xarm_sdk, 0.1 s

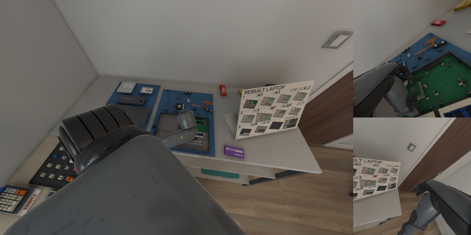R 582 -242 430, 0 0 -100, 100 0 0, 96, tips 17 -13 122, 29 106 123, 6 107 125, -18 107 121. L 419 312 35, 2 1 -100, -66 -75 -2, 18, tips 17 -21 109, 26 -65 111, 6 -45 63, -14 -43 56. Base. Head 48 55. Camera 99 53 661, 39 43 -82, 74 -68 0
right.set_servo_cartesian([581.6, -241.6, 429.7, -180.0, 0.0, 90.0])
right.set_gripper_position(850)
right.move_thumb(16.8, -12.7, 121.9)
right.move_index(29.1, 106.0, 123.5)
right.move_middle(5.6, 107.0, 124.6)
right.move_ring(-18.0, 106.8, 121.1)
left.set_servo_cartesian([418.9, 312.3, 34.9, -178.8, -0.6, -41.2])
left.set_gripper_position(156)
left.move_thumb(17.4, -21.1, 108.9)
left.move_index(25.6, -65.3, 110.6)
left.move_middle(5.6, -45.2, 63.5)
left.move_ring(-13.5, -42.6, 56.4)
base.move(0.0, 0.0, 0.0)
head.move(47.5, 54.7)

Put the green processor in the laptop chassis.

right.set_servo_cartesian([581.5, -241.6, 429.7, -180.0, 0.0, 90.0])
left.set_servo_cartesian([419.7, 313.2, 28.9, -178.8, -0.1, -41.7])
left.set_gripper_position(22)
left.move_thumb(18.1, -25.2, 105.9)
left.move_index(24.5, -54.7, 105.5)
left.move_middle(5.6, -45.2, 63.4)
left.move_ring(-13.4, -42.7, 56.3)
head.move(47.4, 54.7)
